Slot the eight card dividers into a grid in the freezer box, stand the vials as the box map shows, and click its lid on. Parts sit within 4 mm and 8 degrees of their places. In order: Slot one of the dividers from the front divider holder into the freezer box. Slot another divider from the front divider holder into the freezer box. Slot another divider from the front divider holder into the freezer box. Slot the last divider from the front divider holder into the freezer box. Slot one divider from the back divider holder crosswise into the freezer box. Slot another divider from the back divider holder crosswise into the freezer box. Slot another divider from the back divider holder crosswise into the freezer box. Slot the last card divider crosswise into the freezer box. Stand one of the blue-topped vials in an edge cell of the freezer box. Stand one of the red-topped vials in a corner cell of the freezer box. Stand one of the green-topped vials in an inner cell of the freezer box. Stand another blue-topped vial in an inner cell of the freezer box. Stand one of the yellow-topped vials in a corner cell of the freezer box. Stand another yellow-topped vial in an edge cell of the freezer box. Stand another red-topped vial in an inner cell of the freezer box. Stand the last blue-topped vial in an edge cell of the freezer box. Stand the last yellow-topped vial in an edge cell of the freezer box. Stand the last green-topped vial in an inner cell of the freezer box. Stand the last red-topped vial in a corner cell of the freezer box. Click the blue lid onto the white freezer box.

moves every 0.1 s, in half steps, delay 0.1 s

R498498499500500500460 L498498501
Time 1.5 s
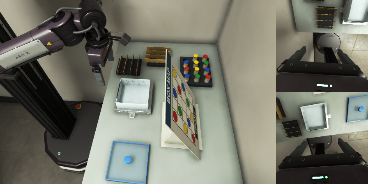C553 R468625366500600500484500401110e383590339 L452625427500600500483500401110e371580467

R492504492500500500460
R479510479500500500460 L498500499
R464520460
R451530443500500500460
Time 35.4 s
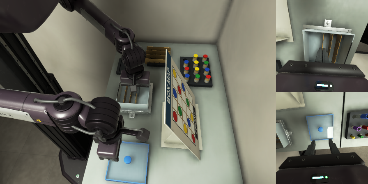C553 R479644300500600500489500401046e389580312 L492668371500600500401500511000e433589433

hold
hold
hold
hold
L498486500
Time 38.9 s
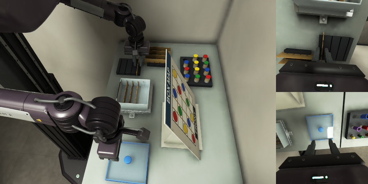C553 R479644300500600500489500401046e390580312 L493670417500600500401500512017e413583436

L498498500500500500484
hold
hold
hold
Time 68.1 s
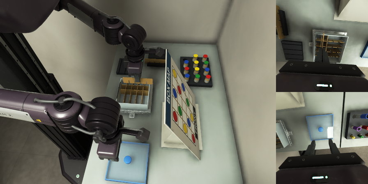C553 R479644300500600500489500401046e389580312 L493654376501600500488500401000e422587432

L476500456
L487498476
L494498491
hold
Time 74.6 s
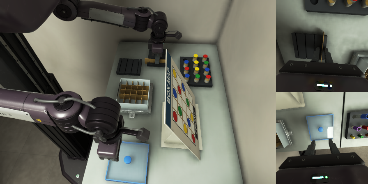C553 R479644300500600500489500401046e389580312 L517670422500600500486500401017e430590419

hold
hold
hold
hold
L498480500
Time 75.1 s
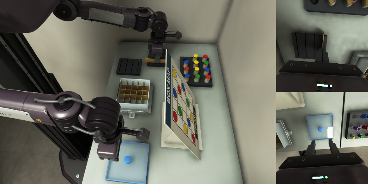C553 R479644300500600500489500401046e389580312 L517670422500600500486500401000e430590419

L498458498
L498436498
L494424491
L479442462
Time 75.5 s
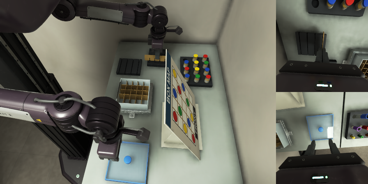C553 R479644300500600500489500401046e389580312 L517662422500600500486500401000e428590418

L464466428
L456486411500498502500
L453496406
L451500406
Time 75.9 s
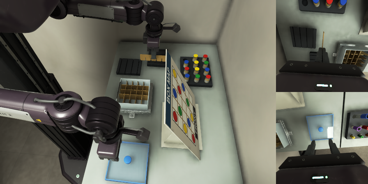C553 R479644300500600500489500401046e389580312 L511653409500600500487500401000e422588421

L453500406
L453500406
L453500406498498500500
L455500406
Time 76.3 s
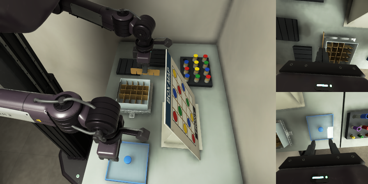C553 R479644300500600500489500401046e389580312 L501653388499600500487500401000e421588428

L455500407
L460500419
L465500436500500500500
L476500458
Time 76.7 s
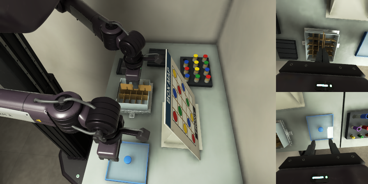C553 R479644300500600500489500401046e389580312 L491654368499600500488500401000e427589430

L487498478
L494498491
hold
hold
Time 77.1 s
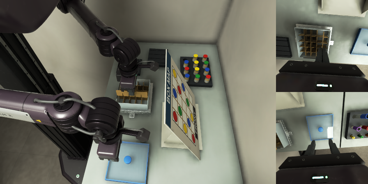C553 R479644300500600500489500401046e389580312 L488654361499600500488500401000e430589429

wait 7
L497500503
hold
hold
hold
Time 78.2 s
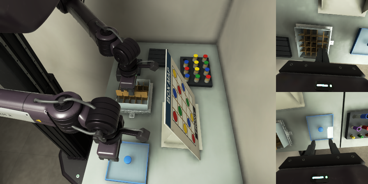C553 R479644300500600500489500401046e389580312 L488654362499600500488500401000e430589429

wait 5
L500508500500498498500
L500520500
L498526500
L498526500
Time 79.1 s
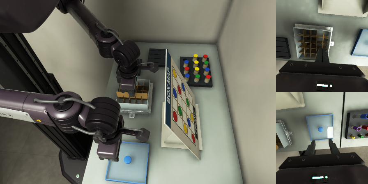C553 R479644300500600500489500401046e389580312 L488657362500600500489500401000e429589429

L498526498
L498526500
L498528502
L498528502
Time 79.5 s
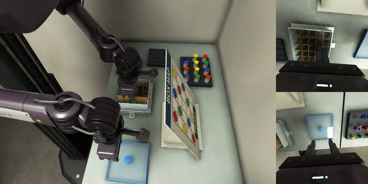C553 R479644300500600500489500401046e389580312 L488663361500600500489500401000e429589427

L498524500
L498520500
L500512500
hold
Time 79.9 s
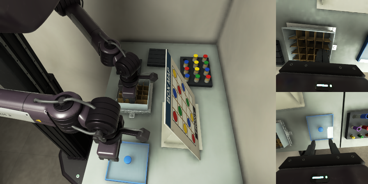C553 R479644300500600500489500401046e389580312 L488668362500600500489500401000e429589425

hold
hold
L498502500500500498516
hold
hold
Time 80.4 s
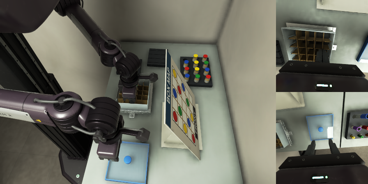C553 R479644300500600500489500401046e390580312 L488668361500600500489500401000e429589425

hold
hold
L498498502
hold
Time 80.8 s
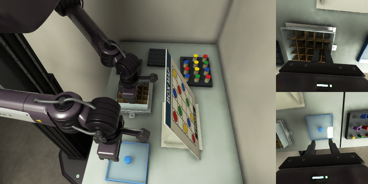C553 R479644300500600500489500401046e390580312 L488669361500600500489500401017e429589425

L498482502
L498458500
L504442507500502500500
L512434518500504500500
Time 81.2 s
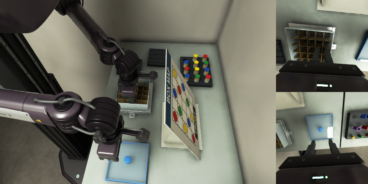C553 R479644300500600500489500401046e389580312 L488664361501600500489500401017e429589427

L527438541501512496500
L545448566501520494500
L556456580501526494500
L561456583502528491516
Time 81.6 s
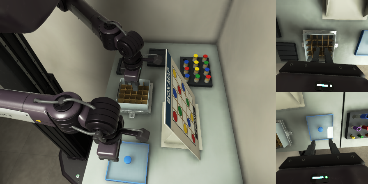C553 R479644300500600500489500401046e389580312 L494651370503600500480500402017e427588432

L559458583502526491500
L561458583502526491500
L565454574502528491500
L572452566502530491500
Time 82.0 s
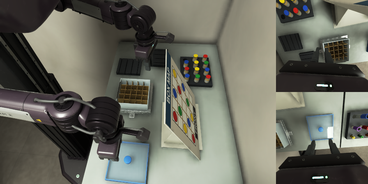C553 R479644300500600500489500401046e389580312 L508641388509600499460503408025e423588430

L582448546502532489500
L591446521504532489500
L595446494504532489500
L592450472502530489500
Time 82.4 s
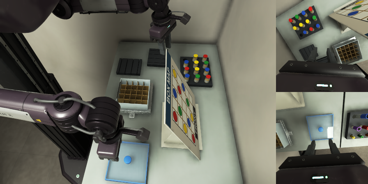C553 R479644300500600500489500401046e390580312 L526630398516599498440508421033e431590421

L589452456502528489500
L585454449502528491500
L584454445502526491500
L584454443500526492500
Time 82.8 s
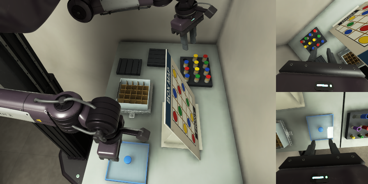C553 R479644300500600500489500401046e389580312 L547620390522597495424514436033e450590414

L577458450500524492500
L568462456500522492500
L547472469501516494500
L525484482499508496500
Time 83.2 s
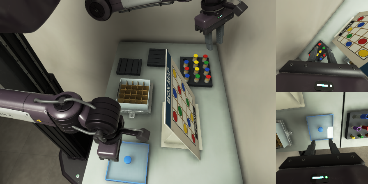C553 R479644300500600500489500401046e389580312 L564611379526596491415519452033e467584408

L510492492500504498500
hold
hold
hold
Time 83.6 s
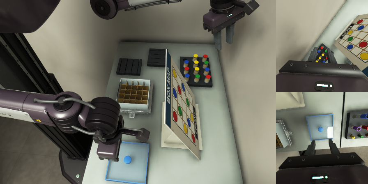C553 R479644300500600500489500401046e389580312 L568609376527596490413520455033e471582407

hold
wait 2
L490516508498492500500
L481536516497482503500
L474554522495474505500
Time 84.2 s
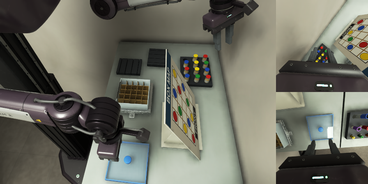C553 R479644300500600500489500401046e389580312 L568610376527596490414520453033e470583408

L469568527493470506500
L466574530493466506500
L466574530493464508500
L465574528493466508500
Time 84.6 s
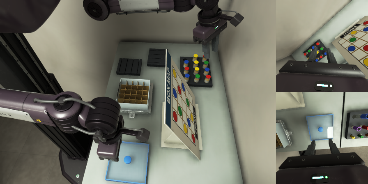C553 R479644300500600500489500401046e389580312 L562625382525596492426514434033e462587412

L466576530493466506500
L468576530493466506500
L467574528493466508500
L467574526493466508500
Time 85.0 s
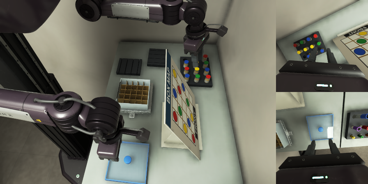C553 R479644300500600500489500401046e389580312 L555642388522597493445506416033e454589414

L470572523493468506500
L481558514495480503500
L489542506
L497522503
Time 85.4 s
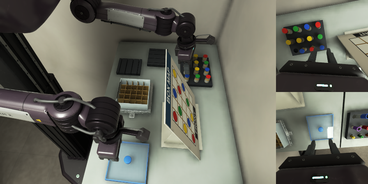C553 R479644300500600500489500401046e389580312 L549657393519598492465499406033e450589413

hold
hold
hold
hold
hold
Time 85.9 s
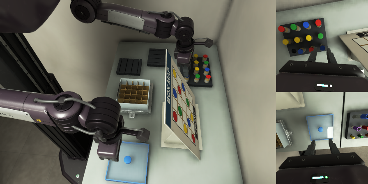C553 R479644300500600500489500401046e389580312 L548660393519598492465499406033e450589413

hold
L502510498502500500500
L503520495
L503522495
L500520498
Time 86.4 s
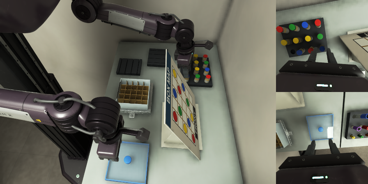C553 R479644300500600500489500401046e389580312 L549663393519598493465500406033e452589413

L498510500
L498502500
hold
L498498500500500500483
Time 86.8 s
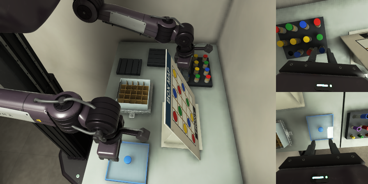C553 R479644300500600500489500401046e389580312 L549666392519598493465500406033e453589413

hold
hold
hold
hold
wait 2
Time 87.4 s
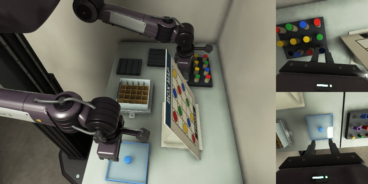C553 R479644300500600500489500401046e389580312 L549666392519598493465500406020e453589413

L498498500500500500495
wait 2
L498480500
L498458500
L496436501
L487426505
